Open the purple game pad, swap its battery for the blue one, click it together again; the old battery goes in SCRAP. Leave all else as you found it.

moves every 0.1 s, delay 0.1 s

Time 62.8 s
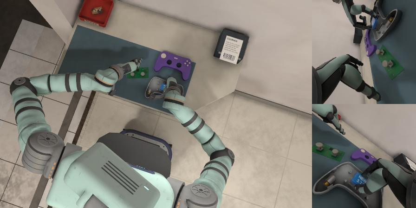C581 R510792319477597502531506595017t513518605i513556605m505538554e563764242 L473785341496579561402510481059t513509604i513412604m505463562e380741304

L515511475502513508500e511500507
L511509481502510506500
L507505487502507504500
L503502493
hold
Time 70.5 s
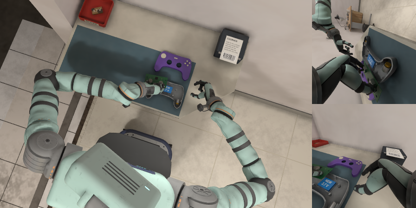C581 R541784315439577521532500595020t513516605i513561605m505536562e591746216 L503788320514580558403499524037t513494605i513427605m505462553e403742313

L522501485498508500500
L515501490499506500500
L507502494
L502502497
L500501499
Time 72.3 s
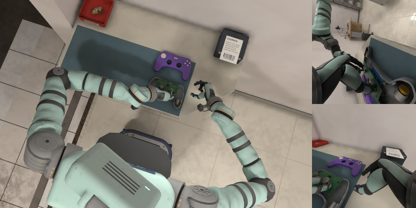C581 R541784315439577521532500595020t513516605i513561605m505536562e591746216 L510790315519581556406500533037t512494605i513427605m505462553e409743313

L499503499501500499500
L499502499501500499500
L500501499
L500501499
L499500500
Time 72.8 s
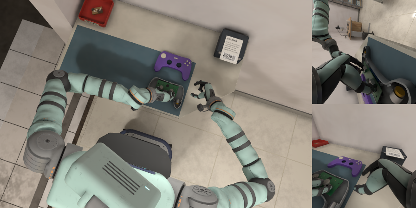C581 R541784315439577521532500595020t513516605i513561605m505536562e591746216 L510792315520580557406500533037t512494605i513427605m505462553e409745312

L498500500
L498500499t499486499
L498500498502500499500
L499501498504500499500
L499501498505500499500
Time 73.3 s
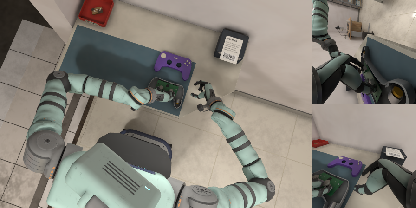C581 R541784315439577521532500595020t513516605i513561605m505536562e591746216 L510793315521578559406500533037t511494605i513427605m505462553e409746310

L499501499504500498500
hold
L499499499501500500500
hold
Lt502486499
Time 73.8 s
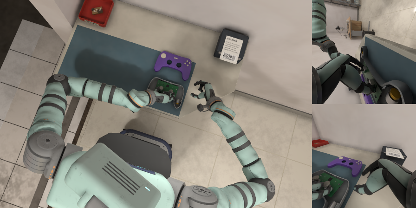C581 R541784315439577521532500595020t513516605i513561605m505536562e591746216 L510794314522575562406500533037t511494605i513427605m505462553e408748309

Rt500498500i500503500 Lt501489500i501511500
R497499502501500500500t500492500i500509500 Lt500496500i500504500
R495499506501500501500t500487500i500514500 Lt499500500i500499500
R493499512t500483500i500517500 Lt499501500i500499500
R490500516500500501500t500482499i500517499 L499498500t499502500i500498500
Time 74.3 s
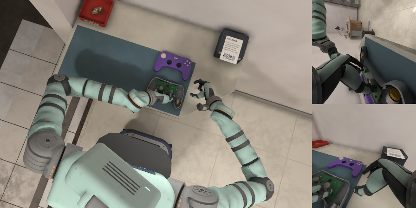C581 R540784317439576521532500595034t512508605i513572605m505536562e590747219 L510794314522575562406500533039t511495604i512425605m505462553e408748309

R488500519501500501500 L499495500t500503500i500498500
R488500519501500501500 L499491500t500506500i500494500m500500501
R488499519501500501500t500497500i500502500 L498485499499499499500t501508500i500492500m500501504
R488499520501500501500 L497481499498497498500m500502506
R488500520501500501500 L495481499496495497500m500501506e495495503
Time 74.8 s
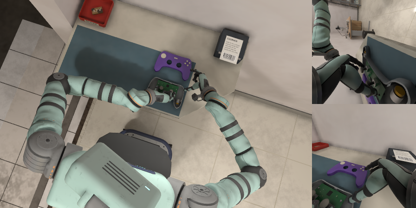C581 R534785328437574522532500595057t512492604i513586604m505536562e585751230 L510789315522576562405501532050t511503605i512418605m505463555e407747310

R488500519501500501500 L492483500494492496500t501501500m500500505
R489500519501500501500 L491486501492489494500m500500504
R489500518500500501500 L492488500491488493500
R490502516500500501500 L492490501491488493500
R492504514501500501500 L492492502490488493500
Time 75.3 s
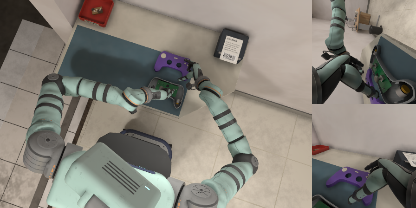C581 R528786339435573522532500595056t512492604i512586605m505536563e579753240 L506782315519582554402514513052t512505605i512416605m505464562e402749307

R493505512 L493493502490488493500
R493504511 L493493502491488494500
R494505510501501501500 L493494502491488494500
R494506510 L494494501492489494500
R494505509500500501500 L496495501494492495500
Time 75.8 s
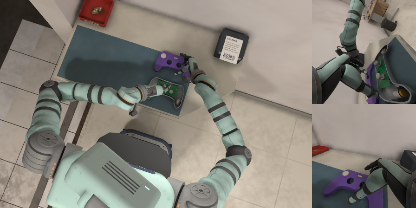C581 R524789345434571523532499595056t512492604i512586605m505536563e573754245 L502779316518589542404526487052t512505605i512416605m505464562e399755302

R494504509 L497496501496495497500
R495503507
R497501504501500500500
hold
hold
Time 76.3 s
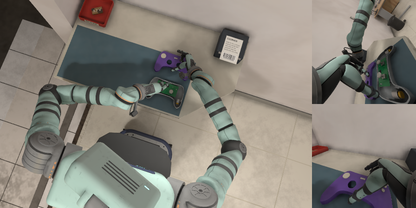C581 R522792350433570523531499595056t512492604i512586605m505536563e571754248 L501778317519590539406529479052t512505605i512416605m505464562e398756301

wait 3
L500499499
hold
hold
R499506499499500500500t500504500i500496500 L500498500499498499500
R499514499t500506500i500494500 L499497502497496498500
R500513499i500494500 L498496504495494496500
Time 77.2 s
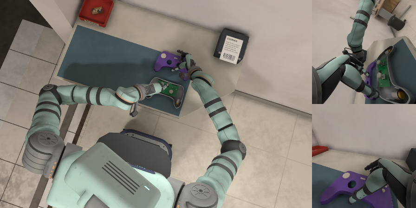C581 R522794349433571522532500595053t513494604i513584605m505536563e570755249 L502778317519590538407529477052t512505605i512416605m505464562e399756300

R500509499500499500500t500505500i500494500 L498496506494493495500
R500504499t500505500i500494500 L498496507493491495500
Rt500506500i500494500 L498495508493490495500
Rt500505500i500499500 L498495508493490495500
Rt500502500i500497500 L498496508492490495500e501503497
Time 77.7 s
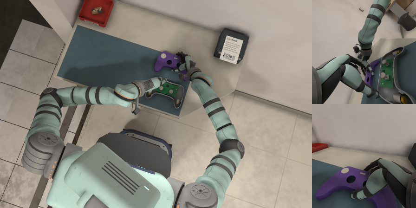C581 R522797349433571522531500595043t513502604i513577605m505536562e569755249 L501776320522593530415533459052t512505605i512416605m505464562e399759297

Rt501513500i501485500m500500499 L498496508492490494500
R499500499t501526498i502472497m500500497 L497495508493491494500
Rt502535495i503464494 L497495508493491495500
Rt502535495i503466494m500500497 L498496508493490495500
Rt502537494i503466493m500500497 L499496507493490494500
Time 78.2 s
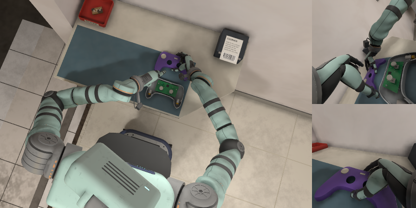C581 R522798350433571522531500595040t513502604i513574605m505536560e569755249 L500775325527594520428534440052t512505605i512416605m505464562e400762294

L500497507492490494500
Rm500500497 L501498507492490495500
L501499507493490495500
L502500506493490495500
Rm500500498 L502500506492490495500
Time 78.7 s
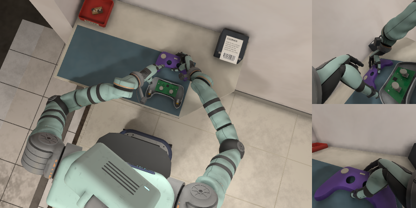C581 R522798350433571522531500595040t513502605i513574605m505537556e569755249 L500774329534593512444530423052t512505605i512416605m505464562e404766290

R499496499 L502499506492490494500
R499491498 L502499506493491494500
R499482495m500500498 L501500506493491495500
R497475490 L501500505493490495500
R493474479500501500500e511500486 L502499505493490495500
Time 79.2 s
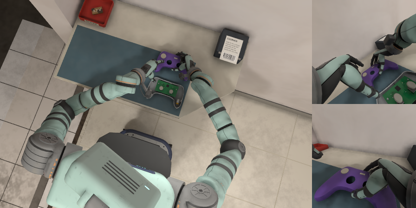C581 R522793348433571522531500595040t513502605i513574605m505537554e572754247 L502775333542591505462522410052t512505605i512416605m505464562e409769286

R491478469m500501499e511505478 L502499504494491495500
R487484460 L501499503495494496500
R485491454 L500499502497496498500
R486496455500500500500 L500498501499498499500
R487498460
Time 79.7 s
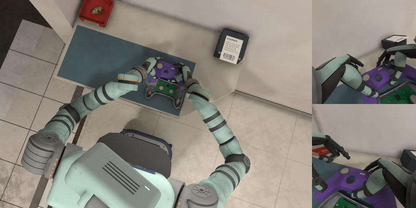C581 R516784329433571523532500595041t512502605i513574605m505538553e575760231 L503775335548588502475516404052t512505605i512416605m505464562e413770284

R489500470
R493502481499500501500
R496502490
R498500496500500500500
R499499499
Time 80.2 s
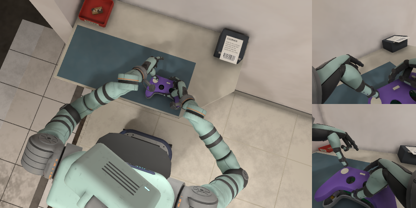C581 R513785317433571523533500594041t512502605i513574605m505538553e574763223 L503775335548588502475516404052t512505605i512416605m505464562e413770285

hold
hold
R499503500
R500507500499501500500
R500510500 L501501498
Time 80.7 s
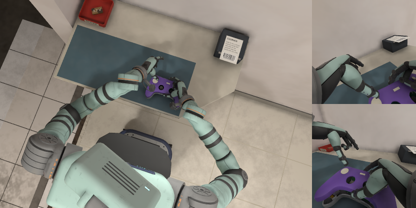C581 R513787318433571523533501594041t512502605i513574605m505538553e573764223 L503775335548588502475516404052t512505605i512416605m505464562e413770285

R499511500 L504503498
R499510500 L507505498
R500508500 L510508497
R500504499 L511510496
R500502499 L510511496e505500500
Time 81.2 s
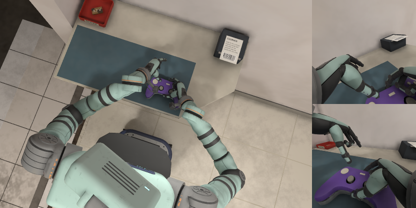C581 R513793318433571523533501594041t512502605i513574605m505538553e572765222 L507780334548588502475516404052t512505605i512416605m505464562e416771283

L508511497
L505511498
L502510499
Rt504536493 L500507499
L500505499
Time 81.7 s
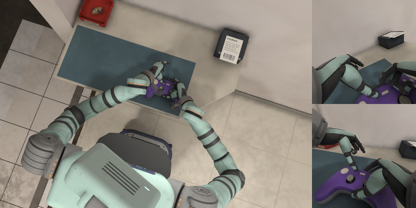C581 R513793318433571523534501594041t513502605i513574605m505538553e572765222 L510786333548588502475516404052t512505605i512416605m505464562e417771283

L499504499
R499500499 L499504500
L499505500
R499501499 L498507500
L498510499
